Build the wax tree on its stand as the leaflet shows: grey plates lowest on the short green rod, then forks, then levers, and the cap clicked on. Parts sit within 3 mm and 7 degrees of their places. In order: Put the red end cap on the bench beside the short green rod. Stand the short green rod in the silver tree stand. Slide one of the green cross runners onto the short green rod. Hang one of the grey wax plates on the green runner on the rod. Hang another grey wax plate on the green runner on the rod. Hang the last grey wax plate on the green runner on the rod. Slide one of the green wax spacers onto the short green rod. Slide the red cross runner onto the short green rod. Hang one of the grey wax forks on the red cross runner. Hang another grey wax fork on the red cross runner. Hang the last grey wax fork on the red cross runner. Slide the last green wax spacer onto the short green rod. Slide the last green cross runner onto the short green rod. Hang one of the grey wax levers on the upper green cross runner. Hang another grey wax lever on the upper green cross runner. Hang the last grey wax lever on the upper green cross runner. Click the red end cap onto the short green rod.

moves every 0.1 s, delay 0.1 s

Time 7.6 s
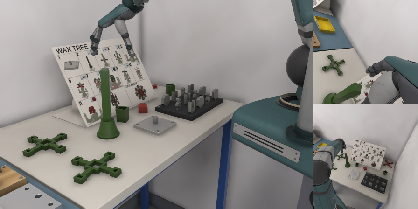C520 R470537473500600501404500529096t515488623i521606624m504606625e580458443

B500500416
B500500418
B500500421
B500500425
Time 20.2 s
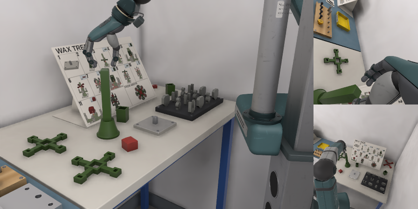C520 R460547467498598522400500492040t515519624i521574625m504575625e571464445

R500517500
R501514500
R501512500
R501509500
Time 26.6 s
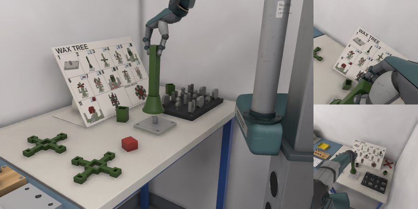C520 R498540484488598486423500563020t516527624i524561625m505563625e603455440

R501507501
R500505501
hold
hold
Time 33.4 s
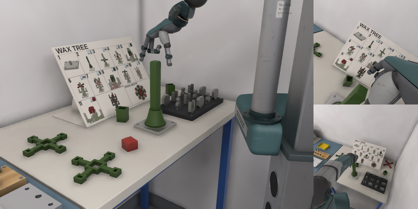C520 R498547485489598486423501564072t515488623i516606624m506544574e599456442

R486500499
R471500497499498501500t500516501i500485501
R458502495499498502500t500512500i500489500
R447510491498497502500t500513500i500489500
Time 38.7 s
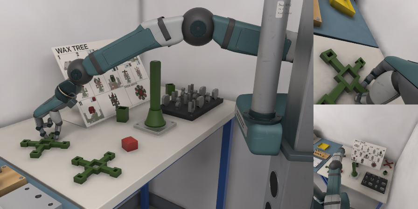C520 R416602458500600507400500502008t515530625i516562626m506544567e527517447

Ri499502500m500500502
Rt500502500i500499500m500500502
Rm500500502
Rm500500502
Rm500500502
Rm500500502
R500499500500501500500m500500502
R500499501497505500500m500500502
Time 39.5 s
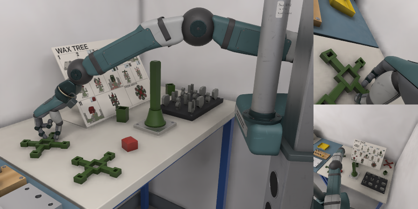C520 R416602458500600507400500502009t515530624i516564625m506544572e527517447

R499500502494509500500
R500500501495507501500
R500500500
hold
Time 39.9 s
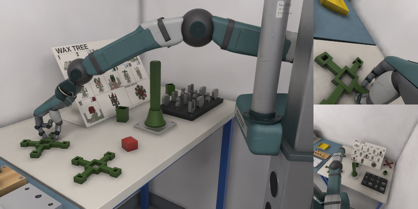C520 R416602458500600501401500511009t515530624i516564625m506544574e527517448

Rt500504500i500495500
hold
Rt500504500i500495500
Rt500504500i501495500
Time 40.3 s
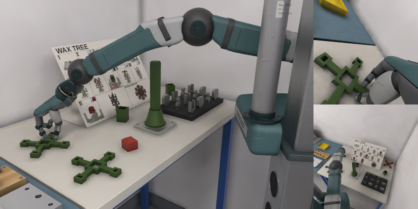C520 R416602458500600501401499511005t515533624i516560626m506544574e527518448

Rt500502499i501497499
Rt500507498i501492497m500500498
Rt501513495i502487494m500500497
Rt501515495i502486495m500500497
Rm500500497
R500499500m500500497
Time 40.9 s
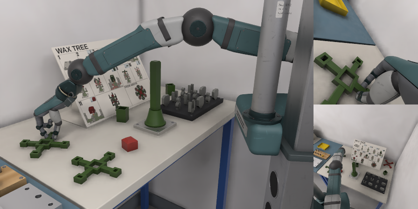C520 R416602458500600501401499511002t515534624i516558625m506544571e527518448

R500496500m500500497
R501493500m500500497
R501485501
R503477502500501500500m500500497
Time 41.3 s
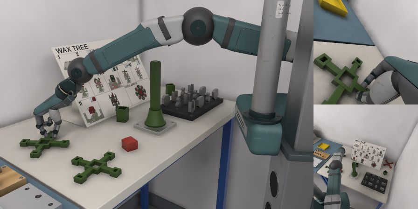C520 R416600458500600501401499511002t515534624i516558625m506544568e527516448

R512464509499503500500
R525452517499505500500
R541442528498508500500t502514495m500500497
R554437536497510500500
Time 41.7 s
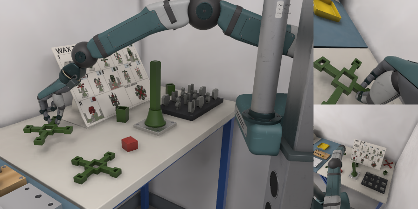C520 R421587462499600500401499515002t515534624i516558625m506544565e532504449

R563434538497512500500
R567434537497512500500
R569434534497513499500
R569436531497513499500
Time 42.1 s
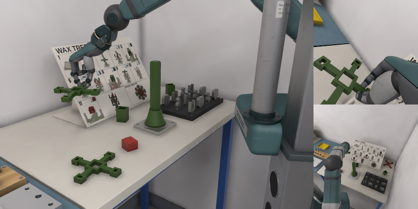C520 R444561476497600497405498530002t515535624i516558625m507544563e554476452

R569441527497513500500
R569450524497513500500
R570466521497513500500
R569481517497513500500
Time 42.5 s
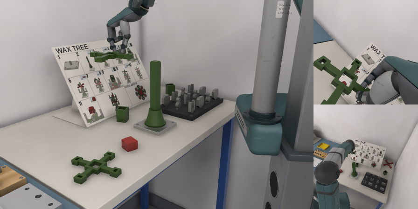C520 R476535488494600493413499549002t515535624i516558625m507544563e587458447

R565492513497512500500
R558497510498511500500
R543501507498508499500
R528504505499505499500
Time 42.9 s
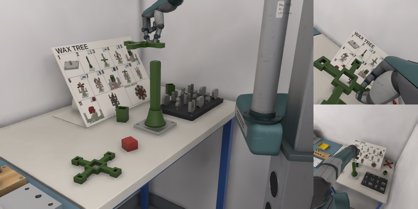C520 R498532492492599491421499562002t515535624i516558625m507544563e602455441

R514508504499503499500
R505511502
R501513501
R500512501
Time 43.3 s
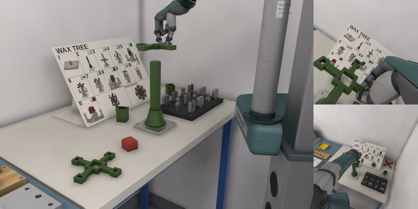C520 R505535493492599490425500566002t515535624i516558625m507544563e606455439

R501509500
R501505500
R500502500
hold
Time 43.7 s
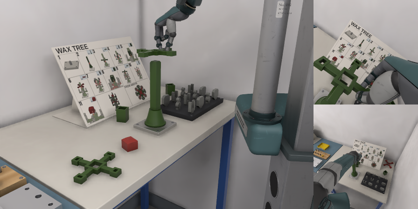C520 R506539494492599490425501566002t515535624i516558625m507544563e604455440

R500500500
hold
R500501500
R500506500502499502500
R499510499504498503500
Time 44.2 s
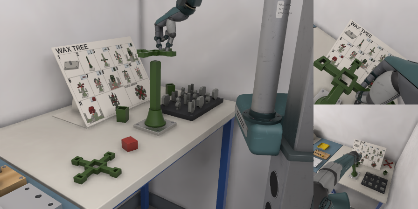C520 R505539494492599490425501566002t515535624i516558625m507544563e604455440

R499509499503498502500
R500507500
R500506500
R500507500
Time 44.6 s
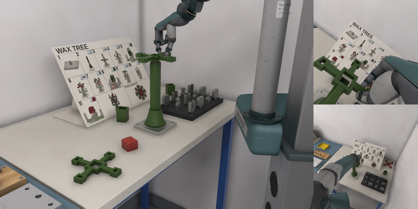C520 R505543494490599493423496564002t515535624i516558625m507544563e604455440

R500507499
R500507500
R500505500
R500504500
